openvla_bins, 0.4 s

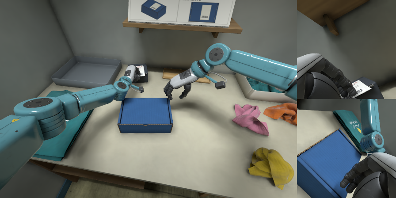R 121 -11 553, 0 60 80, -100 0 0, 30, tips 15 24 124, 21 69 125, 4 70 125. L -59 -139 736, 32 1 95, 9 99 -4, 7, tips 15 -35 124, 21 -52 124, 4 -63 125. Base. Head 0 47. Camera 1327, 0 -68 -73

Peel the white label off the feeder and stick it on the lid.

128 128 128 128 128 128 81 128 128 128 128 128 128 128 128 128 127 116 126 141 125 129 0 128 128 128 128 128 128 128 128 128 128 128 128 128 128
